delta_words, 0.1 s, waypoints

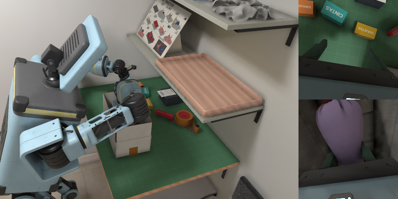R -81 905 1080, 1 100 0, 94 0 34, 57. L -42 927 1424, 44 88 19, 39 0 -92, 110. Base. Camera 1861, 4 58 82, 100 -7 0

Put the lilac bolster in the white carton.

R down 69 tipaway 3 tipleft 1 close 2 L down 1 near 1 tipaway 0 open 1 B500500500
